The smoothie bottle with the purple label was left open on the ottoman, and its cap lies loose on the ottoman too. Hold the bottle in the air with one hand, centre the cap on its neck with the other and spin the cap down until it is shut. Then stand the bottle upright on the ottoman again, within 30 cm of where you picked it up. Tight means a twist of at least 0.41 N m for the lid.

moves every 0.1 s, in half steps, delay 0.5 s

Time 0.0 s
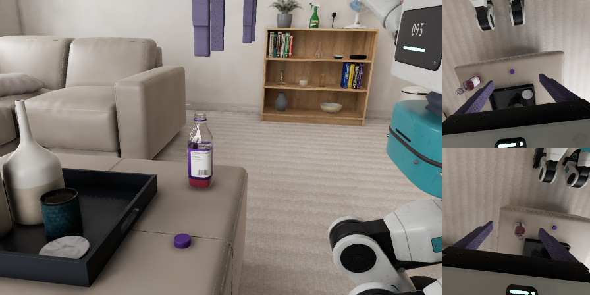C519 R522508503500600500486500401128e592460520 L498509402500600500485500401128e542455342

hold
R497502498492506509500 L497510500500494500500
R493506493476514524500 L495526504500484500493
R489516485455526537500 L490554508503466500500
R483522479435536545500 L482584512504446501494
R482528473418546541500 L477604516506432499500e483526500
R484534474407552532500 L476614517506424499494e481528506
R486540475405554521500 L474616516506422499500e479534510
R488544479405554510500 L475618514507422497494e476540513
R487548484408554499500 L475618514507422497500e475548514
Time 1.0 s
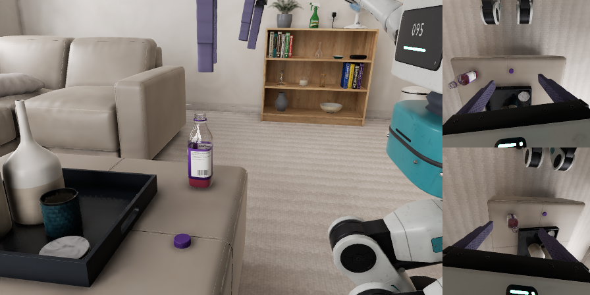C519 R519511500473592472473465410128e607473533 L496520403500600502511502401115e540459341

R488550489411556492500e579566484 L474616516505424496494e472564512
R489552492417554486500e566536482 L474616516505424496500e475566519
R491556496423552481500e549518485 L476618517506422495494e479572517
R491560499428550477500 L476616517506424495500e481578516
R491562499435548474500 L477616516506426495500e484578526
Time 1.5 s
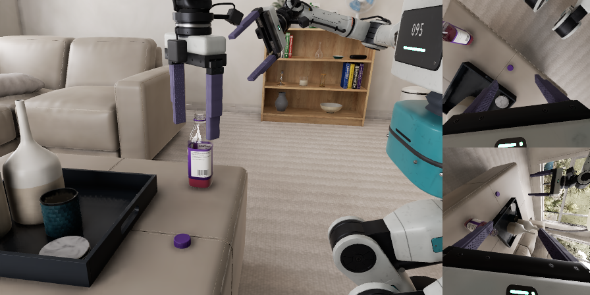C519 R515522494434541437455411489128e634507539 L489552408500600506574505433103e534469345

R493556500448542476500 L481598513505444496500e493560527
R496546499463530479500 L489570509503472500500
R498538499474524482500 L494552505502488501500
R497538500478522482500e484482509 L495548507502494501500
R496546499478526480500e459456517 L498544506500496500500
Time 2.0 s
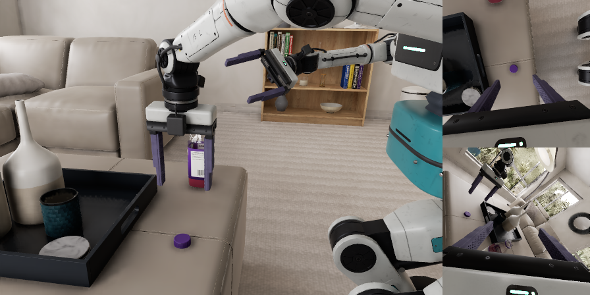C519 R513537493411515457456443569128e646515535 L483584412500599510600501498091e528490351

R495558497474532475500e434440525 L499536504
R497568493478536472500e414446523 L500522503
R498572496488534472500e402458515 L499508502
R498574499499532470500
R497574500508532471500
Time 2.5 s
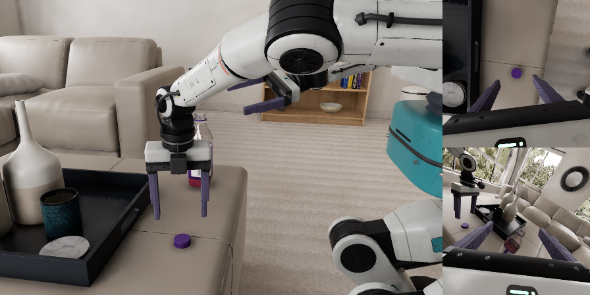C519 R512549493406523476470472591128e642513537 L481600414499599512599500513091e528501356

R493568503497538481500
R487560508474548492500
R483554507472538498500
R478546504486518500500e498576496 Le500502500
R479538505
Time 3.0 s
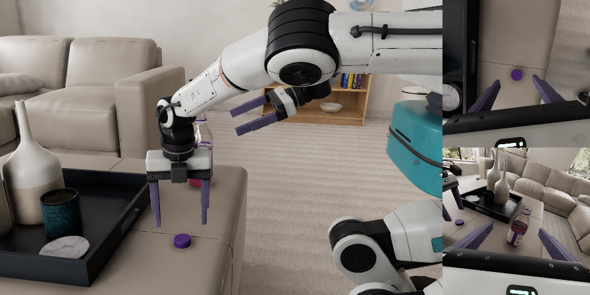C519 R511569491411545502495485599128e613500540 L481603414499599512599500514091e528503357

R484534513
R485520507
R492510501
R494506501
R498502499
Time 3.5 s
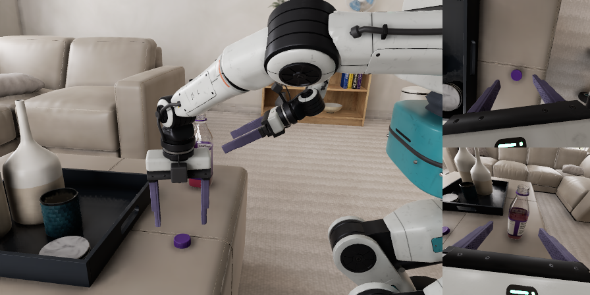C519 R507583492415550517521501598128e597510536 L481603415499599512599500514091e528503357

hold
hold
R481506503500500500495 L500510500500500500493
R458514507500500500486 L500522503500500500478
R435526513 L501540506
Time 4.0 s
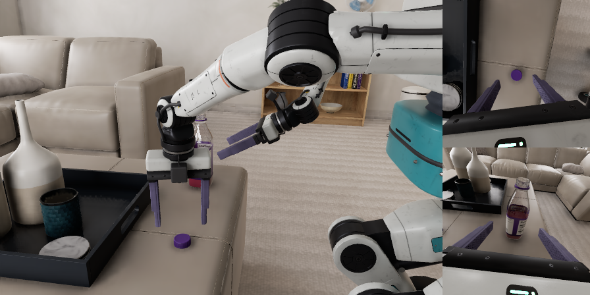C519 R504586493415550517520500598128e596512535 L481603415499599512599500514091e528503357

R418530516500500500473 L501550506502500501470
R418530516e448506473 L501550506
R429524514500500500493 L501540506500500500497
R449516511 L500528503
R469510505500500500471 L500518503500500500460
R486504502 L499508502500500500460
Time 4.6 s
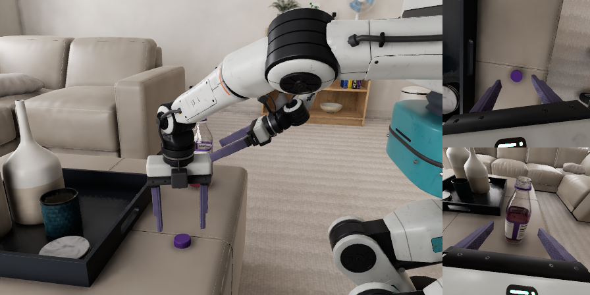C519 R494590495415550517520500598104e588514532 L481609415499599512599500513064e528509359

L500502500500500500460
hold
R500500500 L500500500
R500492500500500500494 L500488500
R500480500 L500468500
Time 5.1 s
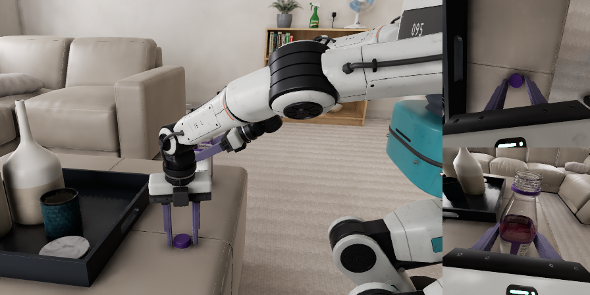C519 R479594498415550517520500598072e581516527 L481617416499599512599500514040e530515362

R500456497500498500500 L500432500500502503500
R502438490 L503406502500506503500
R514442463500492500500 L507388507502508501500
R525460437500486500500 L514384512503508502500
R532478420500482500500 L520380517503510502500
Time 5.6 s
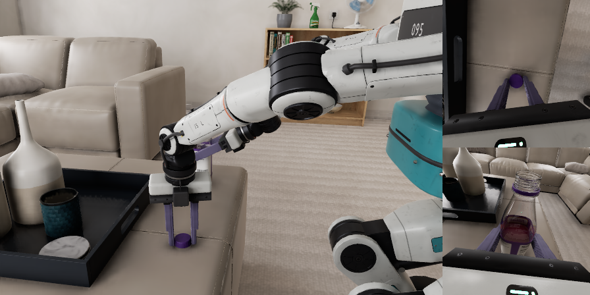C519 R479594498415550517520500598068e581515528 L481616416499599512599500513039e529513361

R535488412500482500500e487498494 L523382519503510502500e508424481
R536494410500482500500e482500490 L525382520503510502500e514424488
R536492410500480500500e484504489 L525380520503510502500e517430490
R536494410500480500500e482506487 L524380522503510502500e517438493
R536492410500480500500e479508485 L524382522503510502500e521442495
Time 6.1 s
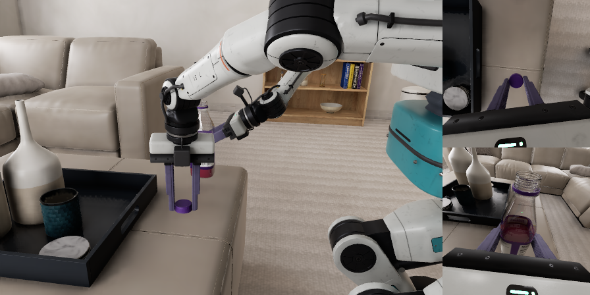C519 R483583488415551511513500599068e583510530 L483588418496599514600503508039e528492352

R536492410499480502500e477506484 L531390526502510504500
R537494411499480502500 L542402534502510504500
R535494415500482500500 L561434550503510502500
R531494424500484500500 L574470559503510502500
R523494446499488502500 L569500555502508504500
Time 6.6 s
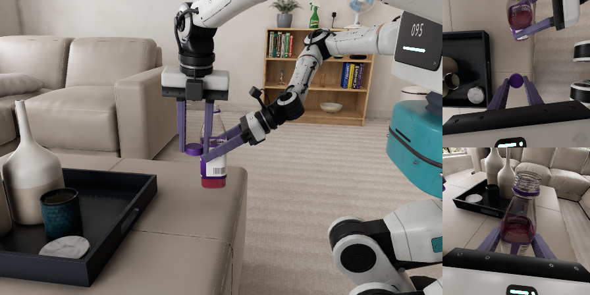C519 R493581464414551496495500600068e578511526 L490556424495598517600506498039e532473349

R515496464499492502500 L554514545502506501500
R506498485500496500500 L531520526
L510518510
L502512501
R502498501 L498504499502500501500
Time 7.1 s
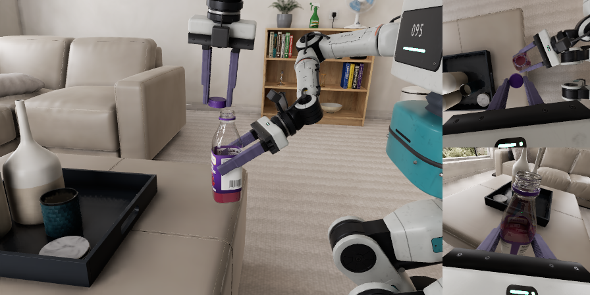C519 R501580442416550482479500598068e571514520 L505538436493598520599510489039e538464353

Le503492500
hold
hold
L501502498
L500504497
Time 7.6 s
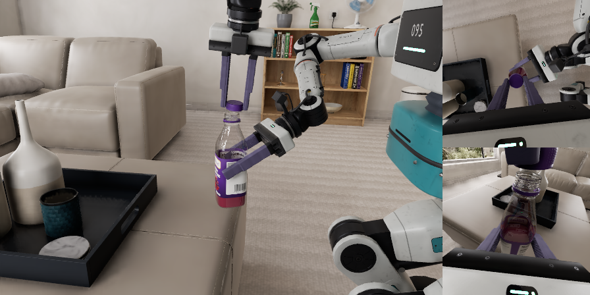C519 R503580439416550480476500597068e571514520 L510542440493598521599509487039e537465355

L497508498
L495510497
L497508498
L498506499
L497506500
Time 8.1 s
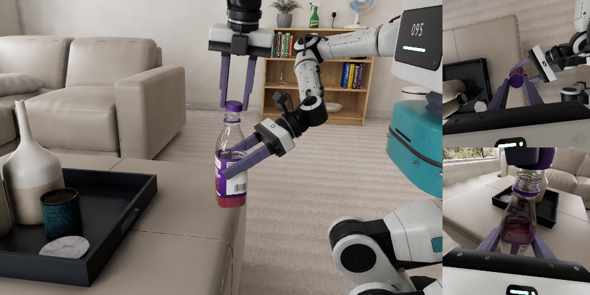C519 R503580439416550480476500597068e571514520 L510542440493597521599510487039e538464355

L496502502
L497502505495500497500
L498504503488500489500
L500506500486500485500
L501508498490500490500
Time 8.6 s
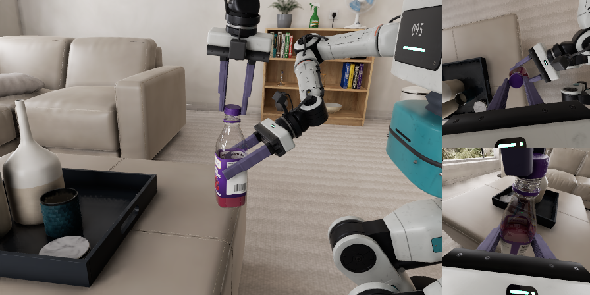C519 R503580439416550480476500597068e571514520 L509544439493597521599510487039e537465355

L503508500495500497500
L500508500
L500506500
L498504499
hold
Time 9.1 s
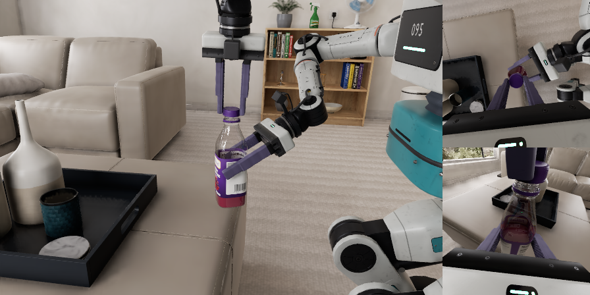C519 R503580439416550480476500597068e571514520 L509545440501599514599501487039e536470362

hold
L498502499499532502500
L497502500500568503500
L497504500500590503500e492528514
L499502502500602503500
